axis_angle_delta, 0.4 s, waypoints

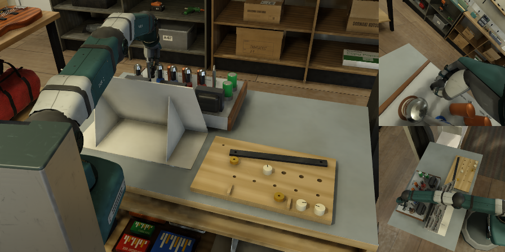R 836 7 105, -12 10 -99, 98 -15 -14, 17, tips 15 31 124, 24 62 125, 7 63 125. Base. Camera -436 -344 767, 80 13 -59, 14 -99 -3

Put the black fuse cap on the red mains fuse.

position: 0.0 0.2 -0.6; rotation: -0.16 0.97 -0.16 0.3; gripper: 0.2; thumb: 0.1 1.5 -0.5; index: -0.1 -0.6 -0.2; middle: 0.0 -0.8 -0.3
base: 0.0 0.0 0.0
